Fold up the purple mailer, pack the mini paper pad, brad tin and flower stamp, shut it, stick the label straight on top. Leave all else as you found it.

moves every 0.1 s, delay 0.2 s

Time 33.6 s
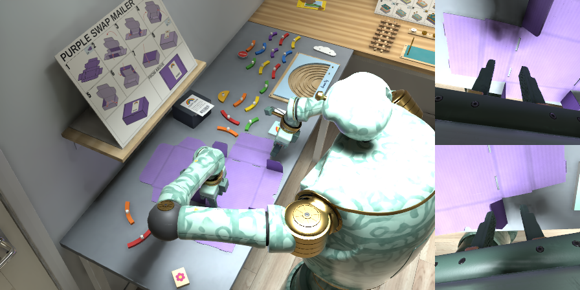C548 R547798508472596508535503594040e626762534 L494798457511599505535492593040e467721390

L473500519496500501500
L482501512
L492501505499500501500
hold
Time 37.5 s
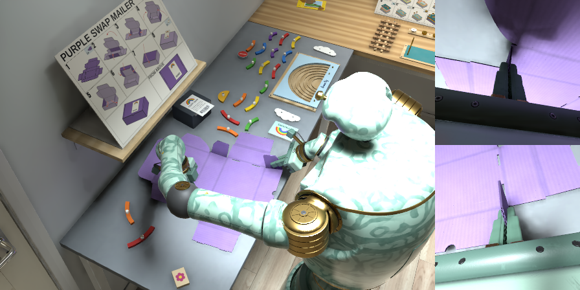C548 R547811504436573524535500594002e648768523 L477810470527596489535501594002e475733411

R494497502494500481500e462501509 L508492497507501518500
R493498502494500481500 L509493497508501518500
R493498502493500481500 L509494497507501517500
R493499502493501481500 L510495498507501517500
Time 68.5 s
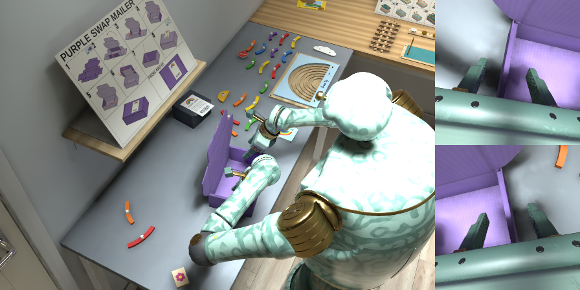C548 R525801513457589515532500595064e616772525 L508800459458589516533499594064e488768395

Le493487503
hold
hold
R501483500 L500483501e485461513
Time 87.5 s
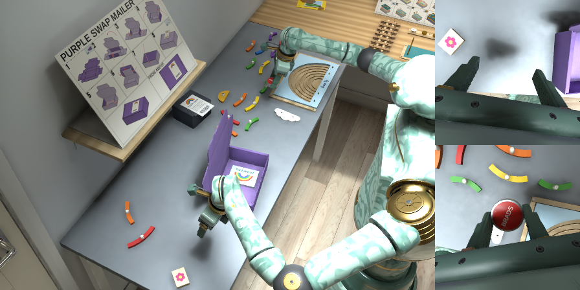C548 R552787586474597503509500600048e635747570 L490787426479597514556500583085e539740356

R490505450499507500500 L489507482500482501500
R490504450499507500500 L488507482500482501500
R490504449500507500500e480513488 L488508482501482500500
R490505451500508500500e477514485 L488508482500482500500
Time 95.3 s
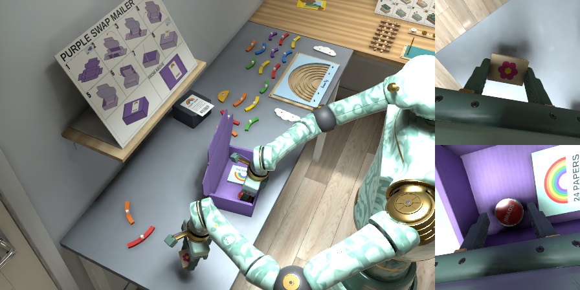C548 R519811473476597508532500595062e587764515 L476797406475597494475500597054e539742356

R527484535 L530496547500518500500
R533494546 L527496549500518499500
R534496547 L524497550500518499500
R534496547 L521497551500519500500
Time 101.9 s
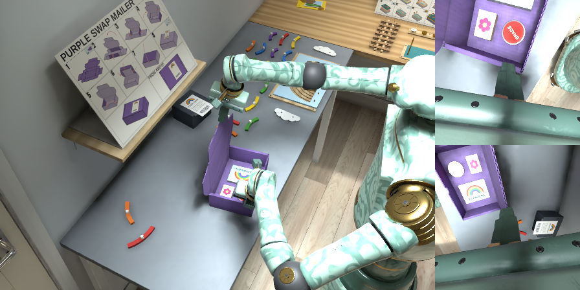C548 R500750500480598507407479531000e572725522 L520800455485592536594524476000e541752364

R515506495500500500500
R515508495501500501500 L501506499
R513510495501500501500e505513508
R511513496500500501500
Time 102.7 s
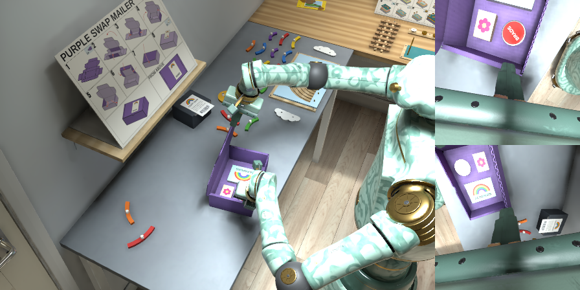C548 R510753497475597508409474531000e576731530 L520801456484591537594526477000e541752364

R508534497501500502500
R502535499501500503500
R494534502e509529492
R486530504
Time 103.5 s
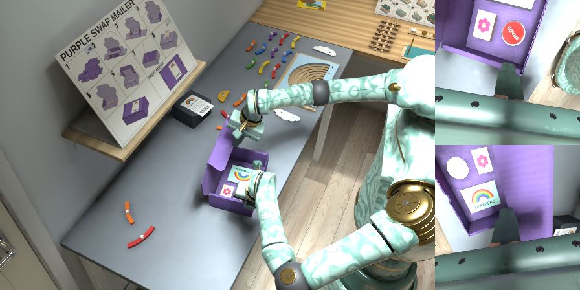C548 R510776497471595510410469531000e582749529 L520801456484591537594525477000e541752364

R514494496 L498488490500501497500
R527486492 L494470482501502494536
R531475489 L488457481502503493500
R529469494499500499500 L483455483501503493500
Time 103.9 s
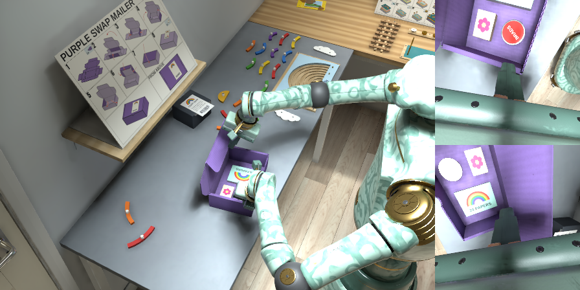C548 R509778497471595510410469531000e582750529 L519800454486592537594524476000e541751363

R524473514493499498500 L477457487501502493500
R518482535488498496536e520497535 L472460490502502493500
R514487547484498495500e526503534 L469463494502503493500
R511489550484498495500e526503530 L466467497502503493500
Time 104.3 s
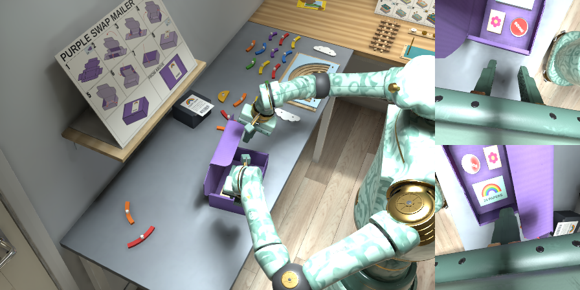C548 R521767496471596507410471531000e584745537 L512782447497592540595515473036e538740358

R503493549484498495500e520502521 L462476503502502493500
R494499548484498495500e511501512 L459487510501502493500
R483504547485498495500e500498501 L462496513501502495500
R477509542486498496500 L472501513501501497500
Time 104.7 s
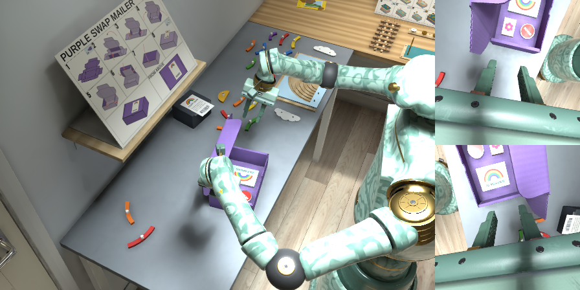C548 R525763516477596483407484534036e595746550 L498769446508590542595506470036e533733364

R475512529487498497500 L485502507500500498500
R477514516490499498500 L495501502
R486510506495499499500
R495504501499500500500 L501501500500500501500
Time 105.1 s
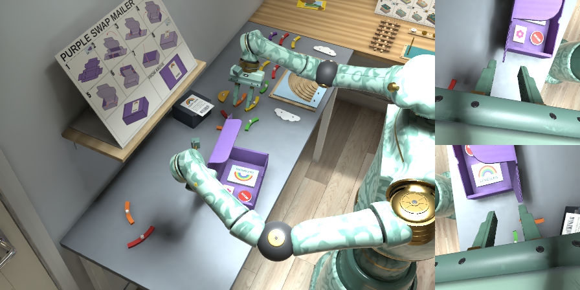C548 R517766534484591462406497533036e591744548 L485768451515589543595499468036e530729379

L501500500
hold
R499501499 L501502501
R496511493500501499500 L502512506500499499500
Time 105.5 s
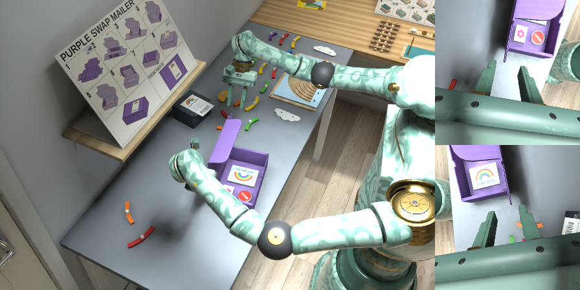C548 R513769536485589457405500532036e588742545 L485768451515589543595500468036e530730380

R494521486499501498500 L503522512499499498500
R494528484499501497500 L504528515499498498500
R495528486 L505527514499498498500
R498517491500501499500 L504517508
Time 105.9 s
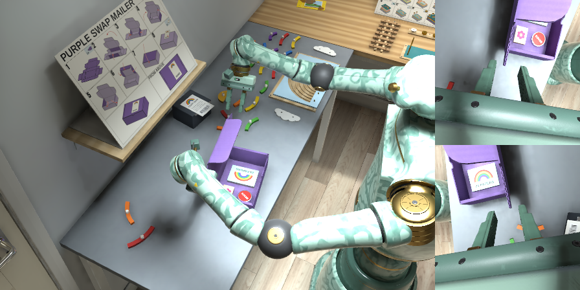C548 R511773533486589457406501533036e587744542 L486773454516589543595498468036e530732382

R500505496
L501500499
R500499499500500500464 L501500499500500500464
R500500500
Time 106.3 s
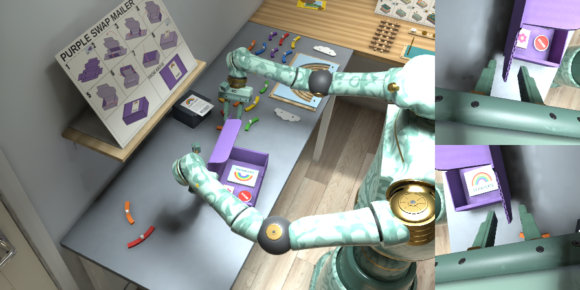C548 R510781529488589456406504534036e586746539 L487780458517589542595496470036e531735386

hold
hold
R501499500
hold
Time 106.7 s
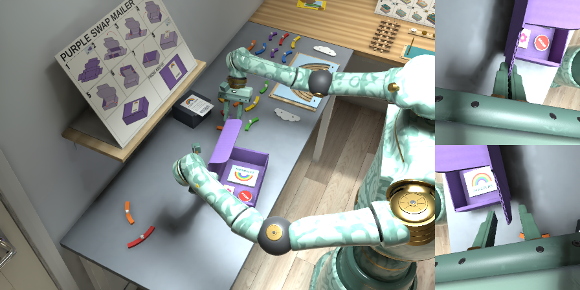C548 R510781529488589456406504534036e586746539 L487780458517589542595496470002e531735386

hold
hold
R503499499501508500500 L503499499500492500500
R506499497501515500500 L506499499500485501500
R509499496501518500500 L509499498500482501500
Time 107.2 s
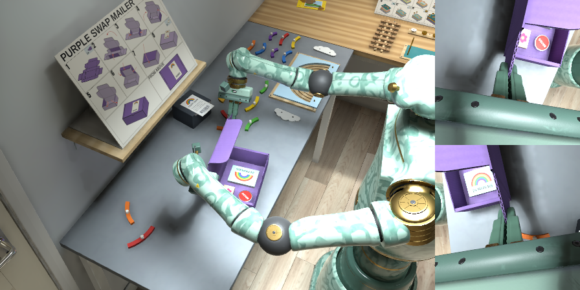C548 R510781529488589456406504534002e586746539 L487780458517589542595496470002e531735385

R508499496501518500500 L509499499500482501500
R507500496501518501500 L508499500500482501500
R508500495500518501500 L509499500500482501500
R508500494500518501500e516516503 L510499500501482502500
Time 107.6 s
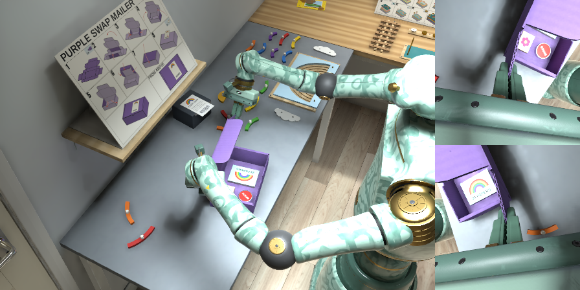C548 R513781528477590462417502555002e593754543 L490780457505589545600498494002e532737376

R507499494501518502500e514515501 L510499501501482502500
R507500493501518502500 L509500501501482502500
R507501493500518502500 L509500502501482502500
R507501493500518503500 L510500502501482503500
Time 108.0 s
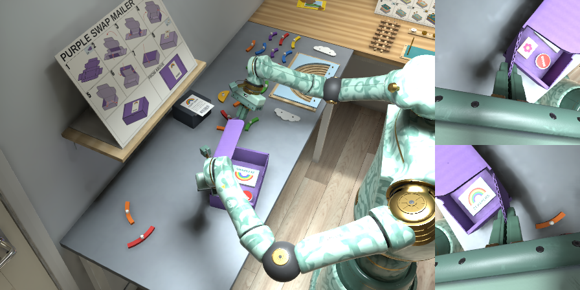C548 R515781526465589470434500575002e601760545 L494780457490589545598500520002e533738369

R506501492500518503500 L510501503502482503500
R506501492500517503500 L510501503502482503500
R506502492500517504500 L509501503502482503500
R506502492500517505500 L509502504503483504500
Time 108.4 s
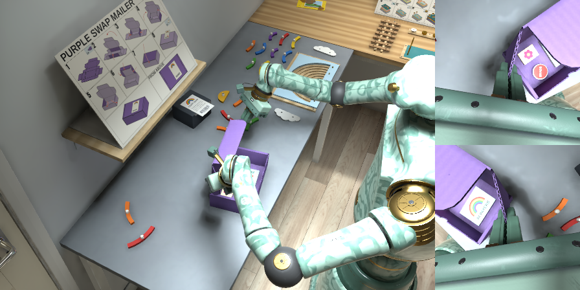C548 R518781523455587482457497590002e606765545 L497781458475587542589503546002e534738366

R506503491500518505500e507514489 L509503504503483504500
R505503491500518505500e506515486 L509502505503482504500
R504503491499517505500 L509502505504482504500
R504503491499517506500 L509503505505483505500
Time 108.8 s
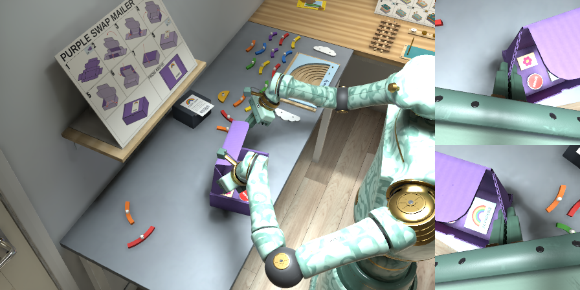C548 R521782519446584495482494598002e610770542 L501781459460584537573505568002e535740368

R504504491499517507500 L509503506505483505500
R504504491499517507500 L509504506506483505500
R503504491498516507500 L509504506506483505500
R503505490498516508500 L508504506506483506500
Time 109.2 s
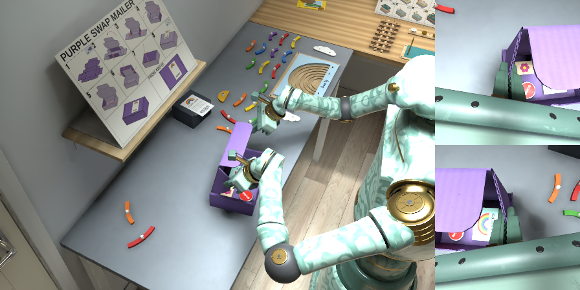C548 R522783516439578510510495599002e613776536 L505783461446579529552505585002e535744373

R503506491498515509500 L508506506507485507500
R506509493501509512500 L509509502507491511500
R508512495504503516500 L511512499506497516500e510517497
R510514496506500518500 L511513498506500519500e510516494
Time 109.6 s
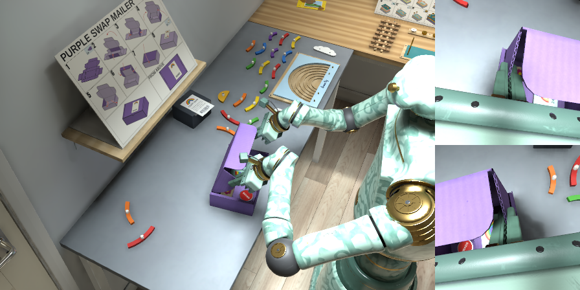C548 R523785513434572522531500595002e616782528 L507784463434572522532500595002e537751380

R509514497507500518500 L510515498506501519500e511517495
R508516497507500518500 L509516498505501519500e512518497
R507516497507500518500 L508516498505501520500e512517500
R506516498507500518500 L507517499506501520500e512516502
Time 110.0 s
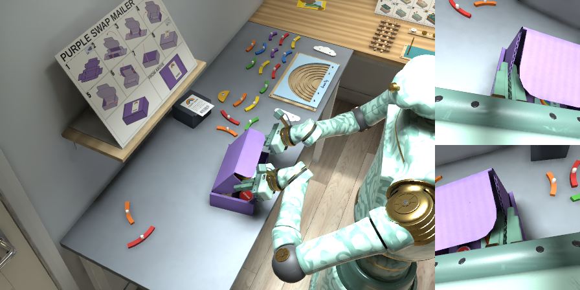C548 R527791511418550530536503593002e629784533 L512790462417550525527496596002e542758378

R504515498507500517512 L506516499505501519500e511515504
R502510498504500510500 L505511500503501512500
R501504499502500503500
hold
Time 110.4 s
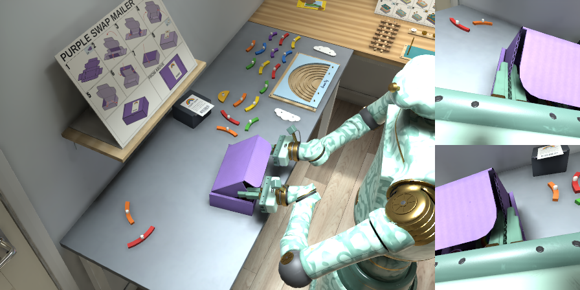C548 R530797510408523533535505594002e637785535 L514796461407524528528496596002e546765378

hold
hold
R502498500
R518495495
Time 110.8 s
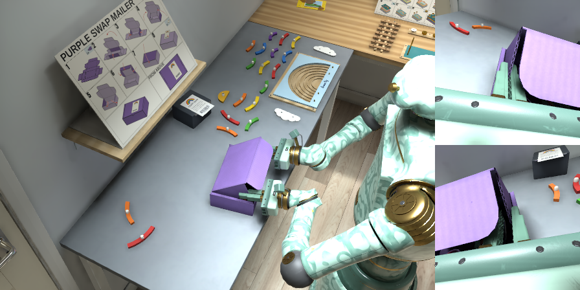C548 R530798509408519533534504594014e638785535 L515797461406520529528495596002e547766379

R533492494e523499505
R533489508e526493516
R522487523500499499500e521485526
R511488521502495495500e511481530
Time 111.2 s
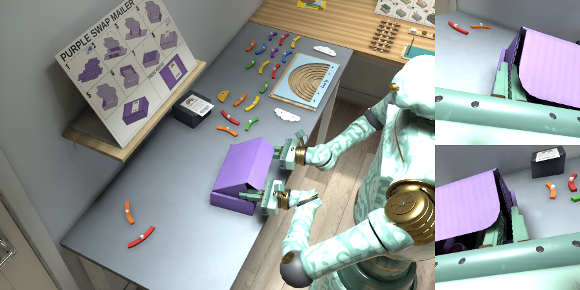C548 R535797508408520533535504594014e643785535 L515797462406520529529495596002e547766379

R505488508505491491500 L499500499500499500500
R502489499506488488500
R501489497506487487500
R501489498506487487500 L500500500
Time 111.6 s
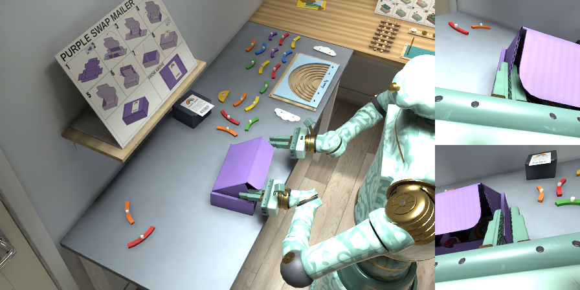C548 R543792514407524529530501595014e648778546 L515797462406520529529496596002e547766379

R501489498506487487500
R501490497506487488500
R501490497506487488500
R500490496506487487500
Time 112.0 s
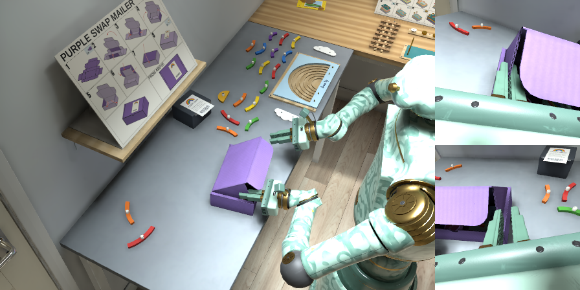C548 R544788513409539514511488599014e645769556 L515797461406520529528496596002e547766379

R499490495506487487540
R498491495505488487540
R498491494505488487540
R497492494506487487539
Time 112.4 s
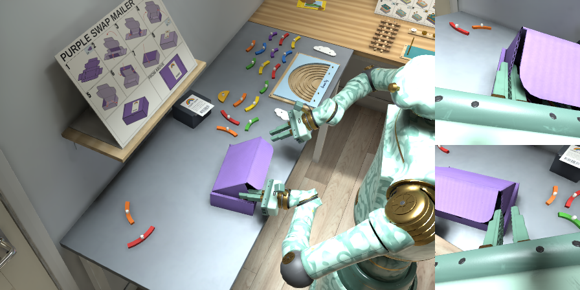C548 R544783512417556501487479597019e638760563 L515797461406520529528496596002e547766379

R496493493506487487500
R495493493506487487500
R494494493506487487500
R494495493505487487500
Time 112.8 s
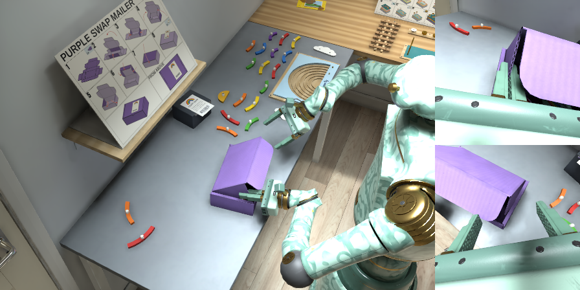C548 R542780510430571492465475590089e629753566 L515797461406520529528496596002e547766379

R494495492505487487500
R494496492506487487500
R493496493506488487500
R493496493506488487500
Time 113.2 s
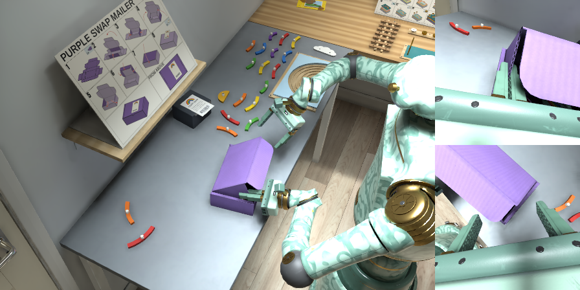C548 R539777507446583486444477580089e617748565 L515797461406520529528496596002e547766379

R494497492506487488500
R494498492506487488500
R493498492506488487500
R493499493506488487500
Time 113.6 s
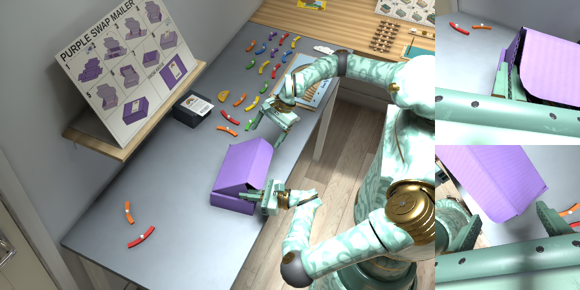C548 R536776504465593486427483566089e605742561 L515797461406520529528496596002e547766379

R493500492506487488500
R493501492506487488500
R493502492506488488500
R493503493506488488500
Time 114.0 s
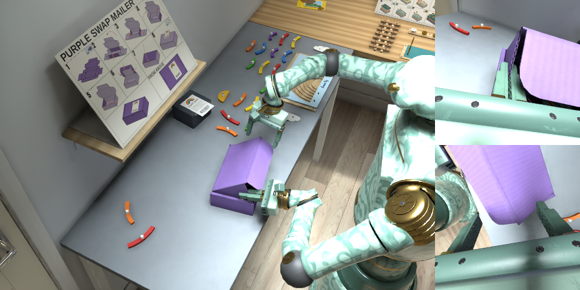C548 R533776501486598489414493550089e593736553 L515797461406520529528496596002e547766379

R494503494506488489500
R496501496504493493500
hold
R500500500500500500500
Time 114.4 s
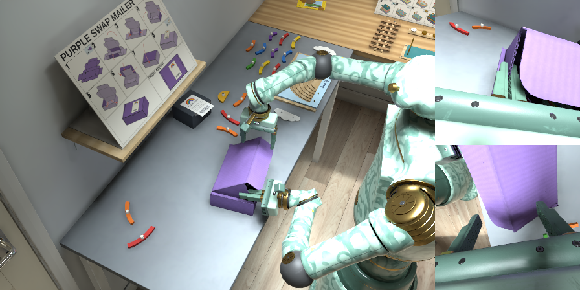C548 R530777498505600496406506533089e584731544 L515797461406520529528496596002e547766379

hold
hold
R503512501501500503500
R504523503501500505478
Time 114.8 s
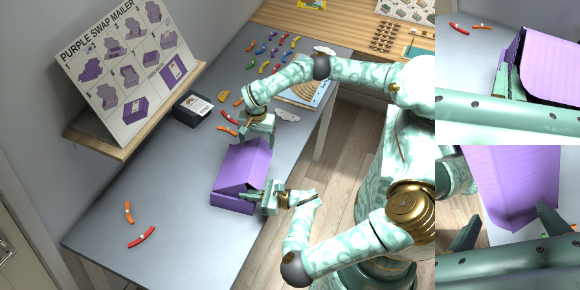C548 R530777497508600498405508532089e582730542 L515797461406520529528496596002e547766379

R503524503501500504500
R501518501 L500500500500500500512
R501510499
hold
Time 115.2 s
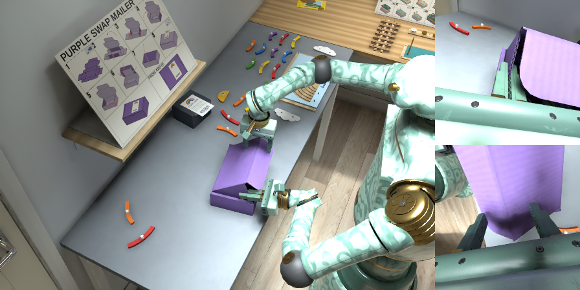C548 R531784498503600499405503532067e585736543 L515797461406520529528496596002e547766379

hold
L503499499
L518496494
L531492486e511510487
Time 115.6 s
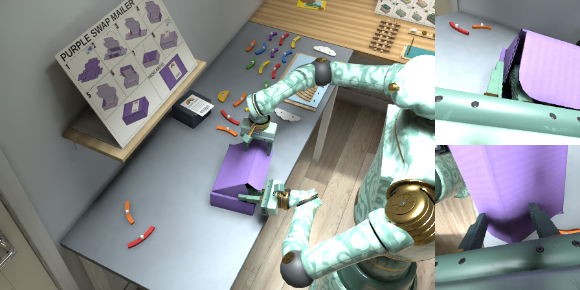C548 R531787498502600499405502532067e585738543 L515797461406520529528496596014e547766379

L523489474e506502476
R501501500500500501489 L505487467500500499500e499490468
R500503500502500507500 L493489471498500494500e494484470
R499505500505500514491 L492492481496500488500e492482478
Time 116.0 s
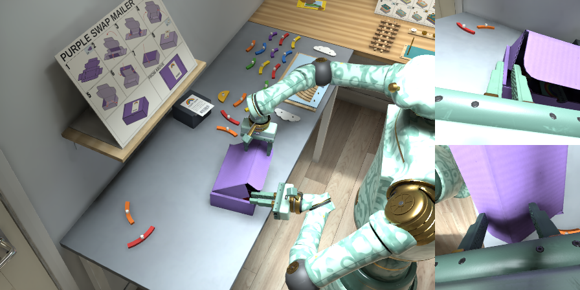C548 R531787498502600499405502531067e585738543 L523794454406520529529496596014e550768373

R499506501506500518500 L493493487494501485500
R499507501506500519491 L494493488494501484500
R498508501505500518500 L494494487494501484500
R498509501506500518500 L493494487494501483500
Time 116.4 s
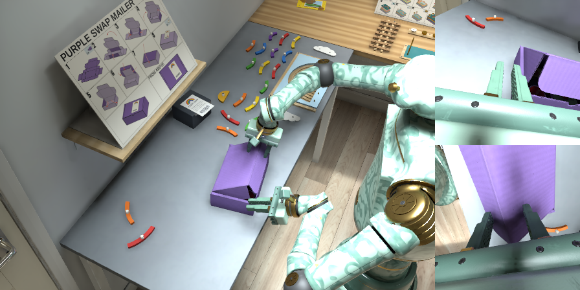C548 R531789498485599505406484531048e589741546 L520791446411535528529497596014e547761363

R500511501506500517500 L493494487494501483500e491477488
R503513500505500516500 L494494488494500484500e490476490
R504514499504500515500 L494494488494500484500e492477491
R504513499503500512510 L494494488494501483500
